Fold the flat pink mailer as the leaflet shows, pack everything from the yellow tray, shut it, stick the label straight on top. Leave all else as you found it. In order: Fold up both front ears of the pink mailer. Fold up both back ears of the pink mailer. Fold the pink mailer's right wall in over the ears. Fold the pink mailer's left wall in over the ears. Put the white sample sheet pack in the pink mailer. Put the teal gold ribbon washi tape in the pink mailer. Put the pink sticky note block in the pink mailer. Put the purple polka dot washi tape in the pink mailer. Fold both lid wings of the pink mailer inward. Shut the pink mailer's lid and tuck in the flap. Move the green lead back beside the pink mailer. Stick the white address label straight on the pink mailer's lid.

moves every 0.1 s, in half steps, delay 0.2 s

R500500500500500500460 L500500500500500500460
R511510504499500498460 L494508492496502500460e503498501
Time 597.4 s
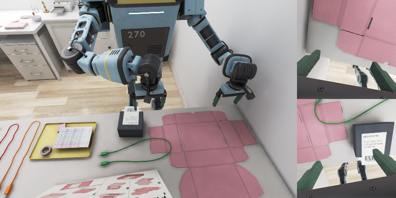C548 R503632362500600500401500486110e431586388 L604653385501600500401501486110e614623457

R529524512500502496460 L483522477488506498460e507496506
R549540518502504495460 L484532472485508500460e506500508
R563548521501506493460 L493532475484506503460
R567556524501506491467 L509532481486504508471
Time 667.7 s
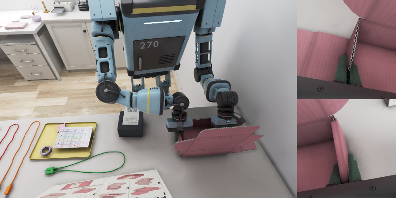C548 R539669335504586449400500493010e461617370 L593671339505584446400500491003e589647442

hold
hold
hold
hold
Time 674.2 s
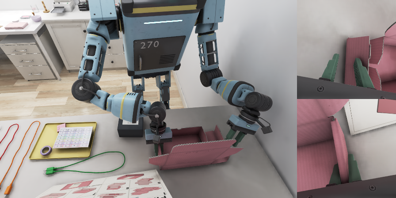C548 R515669321505587450400500490009e438613369 L591657330464583457407464508033e593639423

hold
hold
hold
L523496503509498496466e507492486
L546490506518496492500
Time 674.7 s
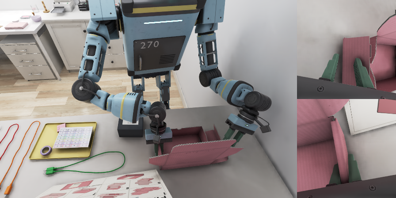C548 R515669321505587450400500490009e438613369 L590657330462581456408462510033e592639423

L558496508523494488500
L560508507525494487500
L551524507525494487500
L541534504523496488500
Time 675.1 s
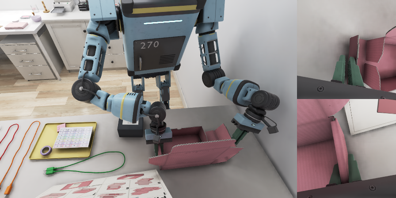C548 R515669321505587450400500490009e438613369 L599656332469589466405468502000e598634418

L520546502522498491500
L506552499519498494500
L493552499514500498500
L488546498511500500500
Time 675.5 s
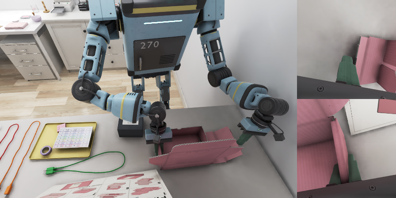C548 R515669321505587450400500490009e438613369 L606664333476595481403475495000e601631414

L478532499509500501500
L468518496505500502500
L458506494
L455504495499500503500
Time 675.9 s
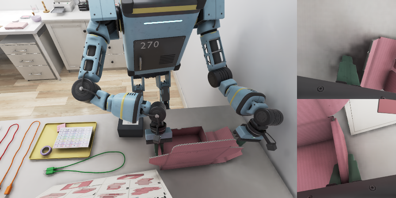C548 R515669321505587450400500490009e438613369 L603672333476596489403475493000e598630412

L450504495500500504500
L455504495
L470504496
L484502498499500503500
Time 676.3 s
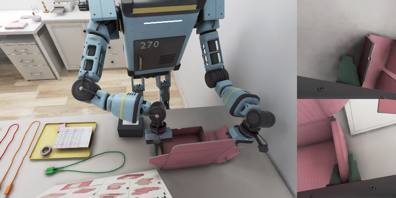C548 R515669321505587450400500490009e438613369 L594673332474596489404473493000e594631412

L490494498493502505500
L493484499488502507500
L490476498483502512500
L488474497478504514500
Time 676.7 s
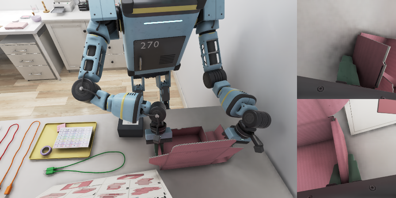C548 R515669321505587450400500490009e438613369 L591672331473595487404472493000e593632413

L481468497471504514500
L474464496468506516500
L464464492467506514500
L455468491466506512500
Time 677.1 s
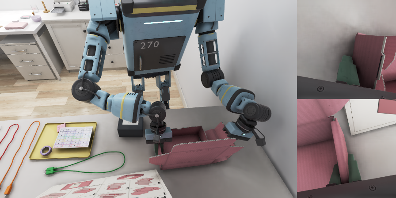C548 R515669321505586449401500489009e438613369 L588665331463588471408462501000e592637419

L449476492470506511500
L451486493475504508500
L481496495483500501500
R497522497 L516504502491498493500
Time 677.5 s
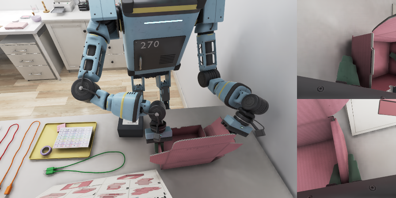C548 R515669321506585448401500488009e437613369 L581657330454579460412454512000e588639422

L532504504496496491500
L531500502496496491500
L522496499
hold
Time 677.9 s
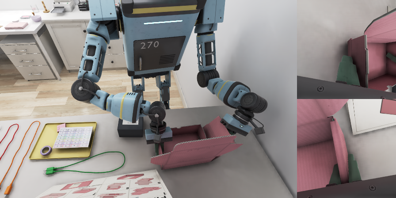C548 R515669321507586450401501487009e437613369 L584657330457580459410457511000e590639422

hold
hold
hold
hold
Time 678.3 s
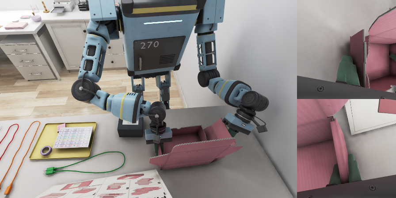C548 R515669321505587450401500490009e438613369 L586656330459580456409459511000e590640423

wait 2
L503510501499504509540
L502518504497510519540
L498522505495512524540
L493518503496510521538e493504503
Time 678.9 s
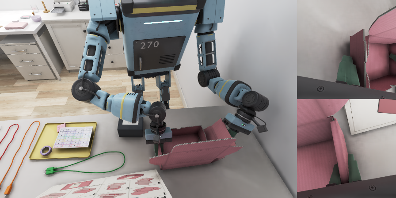C548 R515669321505587450401500490009e438613369 L586657331454578457411455513007e591640424

L479506502494506511500
L465494500493504503500
L457484497495500498500
L456482495497498497500
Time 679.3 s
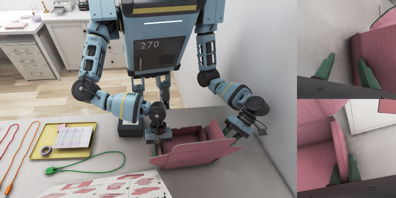C548 R515669321505587450401500490009e438613368 L584659331443570457418446520052e590640424

L451484493495500498500
R499518498 L447490492
L440496493499500498500
L430502495
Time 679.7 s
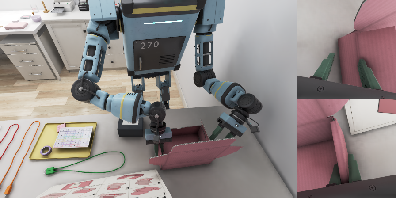C548 R514669321506587451401501490009e437613369 L575655330445569453417449522050e584642425

L439506495501502502500
hold
hold
L504504498500500500500
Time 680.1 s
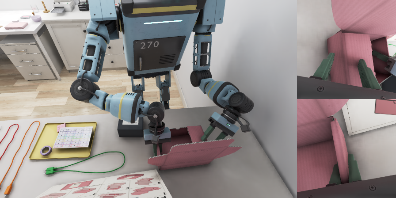C548 R514669321505587450401500490010e437613369 L565655329446569453417450522052e579642426

L501502497
hold
L501504497501500497481
L507508495501494491500
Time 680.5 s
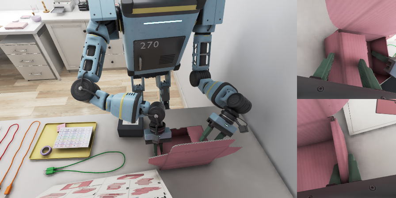C548 R514669321505587450401500490009e437613369 L565655329445569453417449522052e579642426

L510512493501488482500
L510518493502484473500
L511524491502480464500
L509530490503478462500e477504508
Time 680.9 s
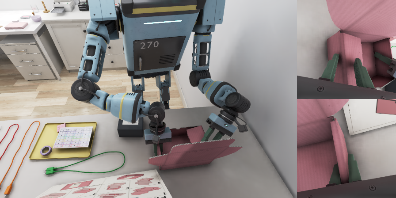C548 R514669321505587450401500490009e438613369 L566656329454574450412457517034e578643427

L503532492503476462500
L501534493503476462500
L504536494503478466500
L505538496503484472500
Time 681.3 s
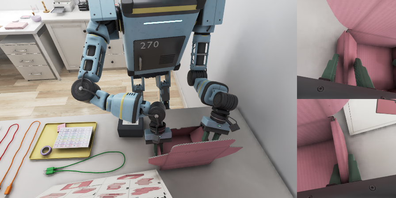C548 R514669321505587450400500490009e438613369 L567661328484583447402482502034e573643428

L504538498503490481500
L504524498502494488500
hold
hold
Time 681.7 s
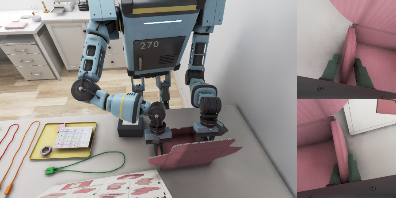C548 R514669321505587450401500490009e438613369 L567668327504585448400499491034e571644429

L514504498500500500466
L523504499498500501500
L525504498
hold
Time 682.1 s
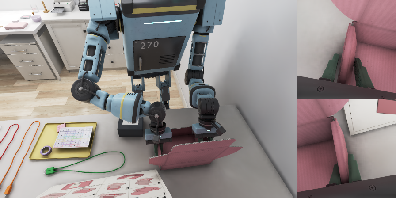C548 R515669321506587450401501490009e438613369 L567668327504585447400499491025e572644429

hold
hold
L504516498500500500497
L504524498
